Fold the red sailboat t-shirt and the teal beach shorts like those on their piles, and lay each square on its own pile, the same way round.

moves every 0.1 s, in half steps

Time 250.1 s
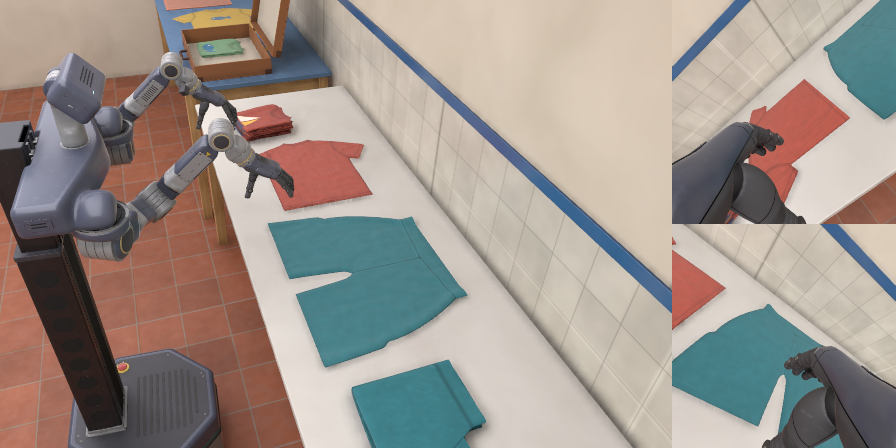C538 R451740596500600500597500525096t515488623i521606624m504606625r487607622l472604602e372743584 L399736687500600500403500475096t515512623i521394624m504394625r487393622l472396602e316737684

R499498498 L499498498
B501502500
B502506501
B505513501
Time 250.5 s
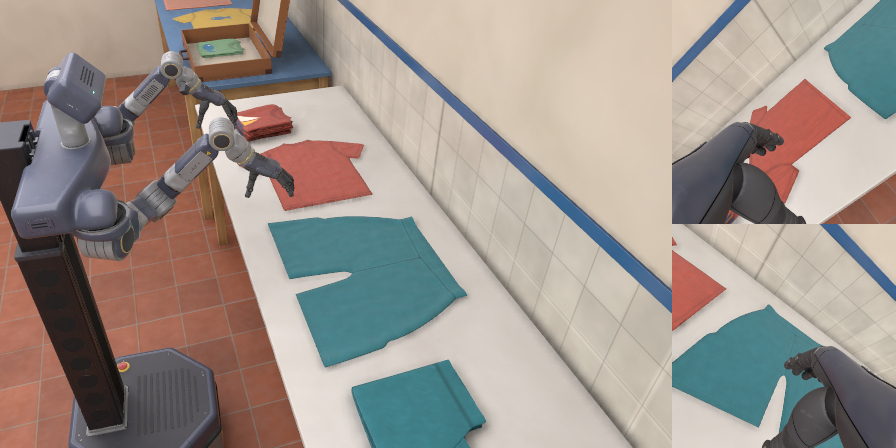C538 R451740597500600500597500525096t515488623i521606624m504606625r487607622l472604602e372742585 L399736689500600500403500475096t515512623i521394624m504394625r487393622l472396602e316737685

B508519502
B510526502
B512531503
B514537503
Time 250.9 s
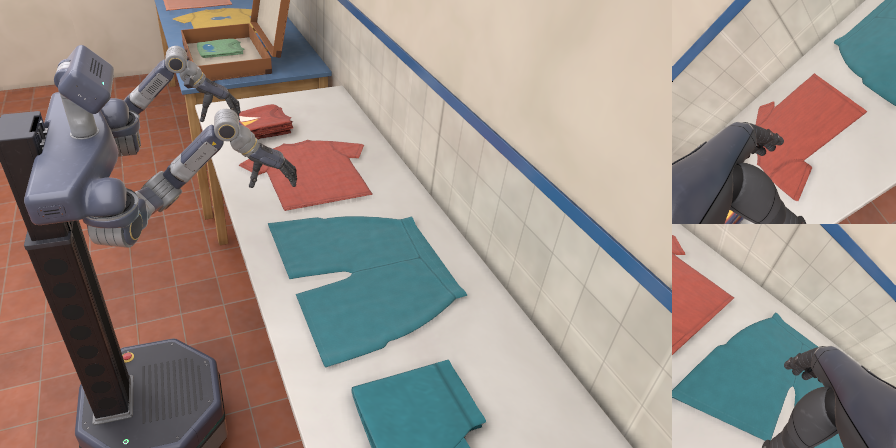C538 R452740611500600500597500526096t515488623i521606624m504606625r487607622l472604602e373742597 L400736703500600500403500474096t515512623i521394624m504394625r487393622l472396602e317737697

B516541504
B517546505
B519550505
B520554505
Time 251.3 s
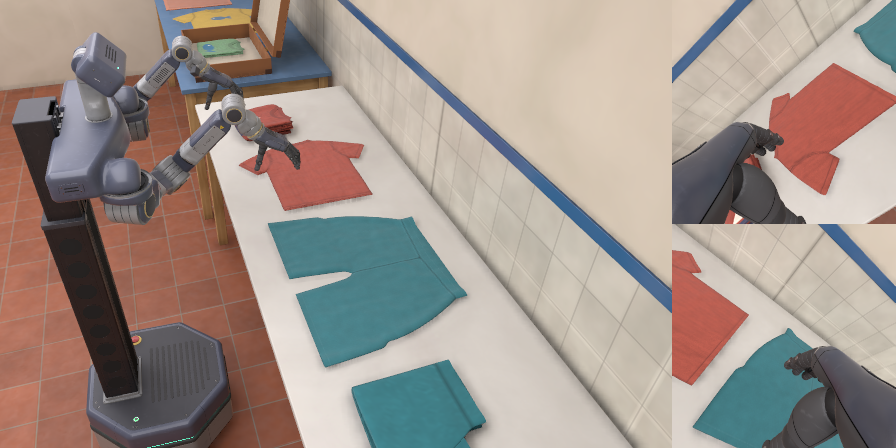C538 R454740635500600500596500527096t515488623i521606624m504606625r487607622l472604602e375742619 L400736726500600500404500473096t515512623i521394624m504394625r487393622l472396602e317737718

B521556505
R499500498 B522558506
B523560506
B524562506
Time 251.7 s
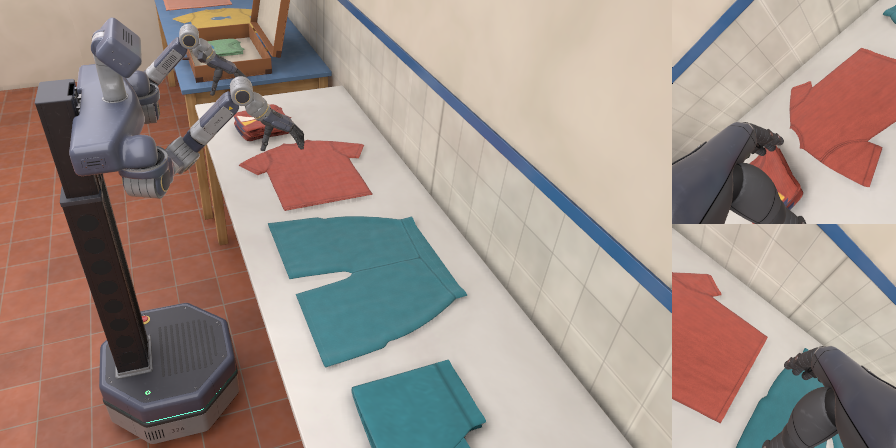C538 R455740665500600500596500529096t515488623i521606624m504606625r487607622l472604602e376743647 L400736755500600500404500471096t515512623i521394624m504394625r487393622l472396602e317737745

B524562505
B523561506
B523560506
B522558506
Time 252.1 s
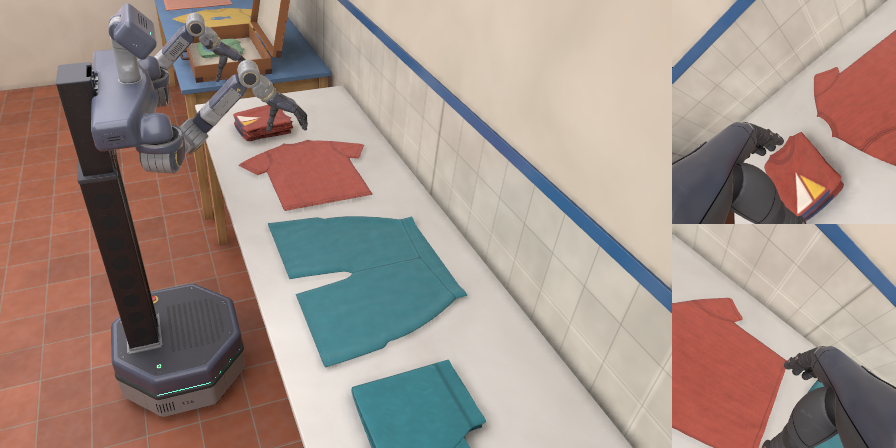C538 R456740696500600500595500531096t515488623i521606624m504606625r487607622l472604602e378743676 L399736785500600500405500469096t515512623i521394624m504394625r487393622l472396602e317737773

B521556505
B520553505
B519549504
B518545504
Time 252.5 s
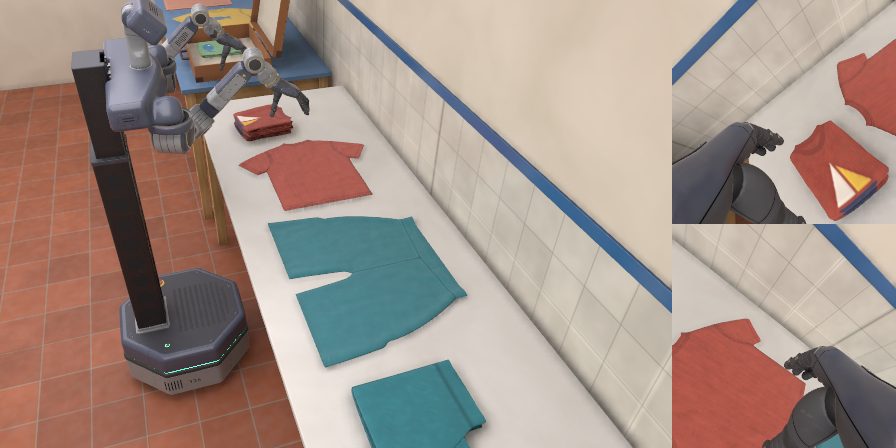C538 R457740722500600499595500532096t515488623i521606624m504606625r487607622l472604602e379743702 L399737810500600499405500468096t515512623i521394624m504394625r487393622l472396602e316737798

B516541504
B514536504
B511530503
B509524502
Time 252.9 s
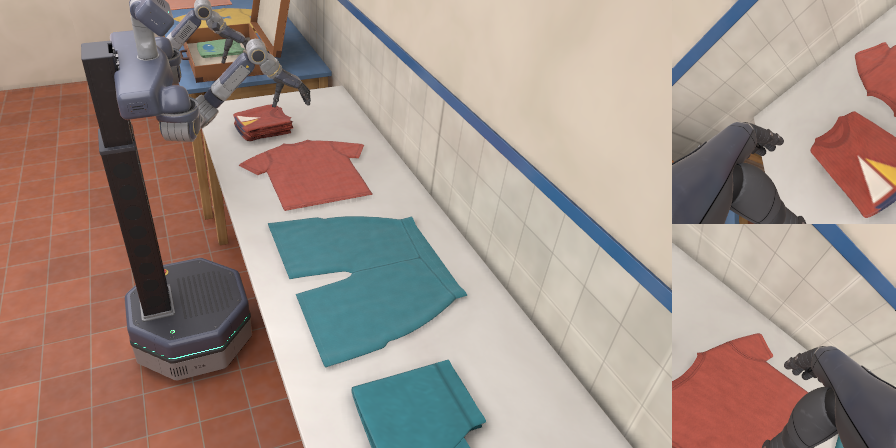C538 R457740740500600499594500533096t515488623i521606624m504606625r487607622l472604602e379743720 L398737827500600499406500467096t515512623i521394624m504394625r487393622l472396602e316736815

B507518502
B505512501
B502506500
hold
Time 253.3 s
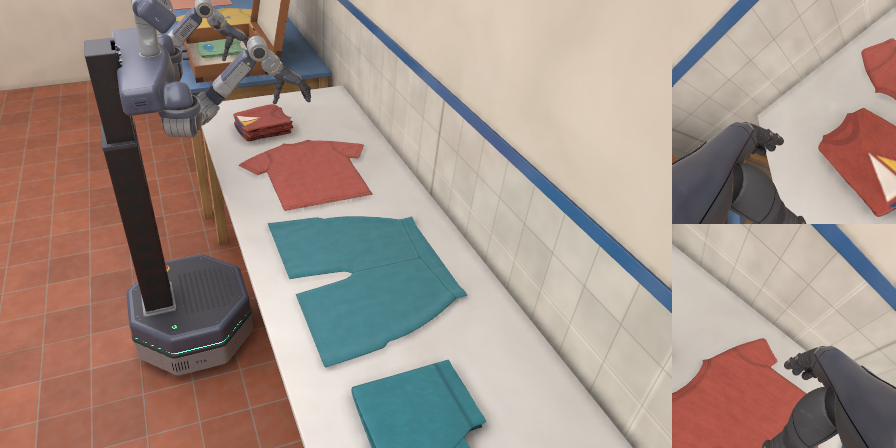C538 R457740745500600500594500533096t515488623i521606624m504606625r487607622l472604602e379743726 L398737832500600499406500467096t515512623i521394624m504394625r487393622l472396602e316736821

hold
hold
hold
hold
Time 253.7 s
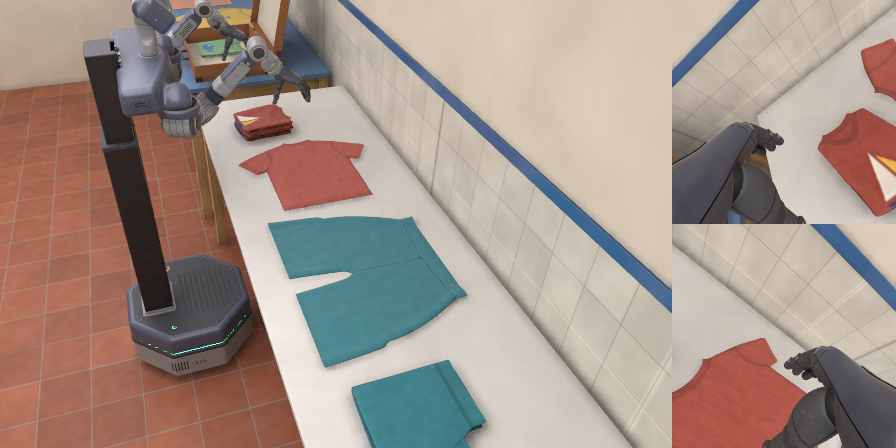C538 R457740744500600500594500533096t515488623i521606624m504606625r487607622l472604602e379743726 L398736831500600500406500467096t515512623i521394624m504394625r487393622l472396602e316737821

hold
hold
hold
hold
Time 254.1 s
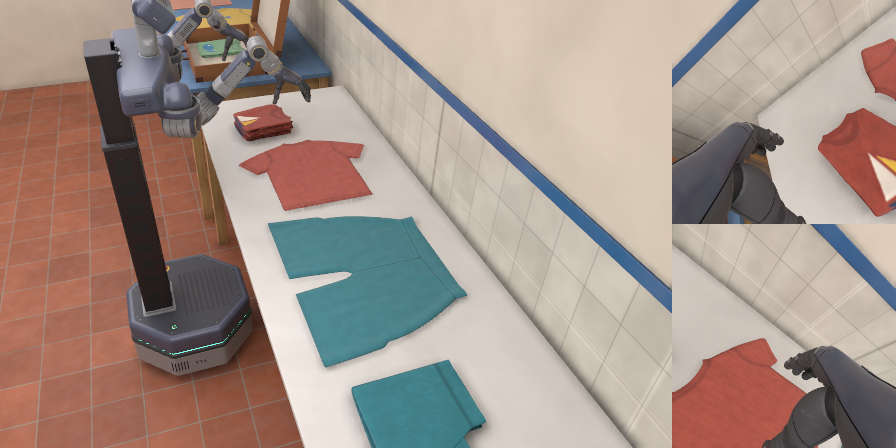C538 R457740744500600500594500533096t515488623i521606624m504606625r487607622l472604602e379743726 L398736831500600500406500467096t515512623i521394624m504394625r487393622l472396602e316737821

R501496498503500499500
R502490501505502497500
R506482502509504499500e515502499
R510472501516506497500e526504498
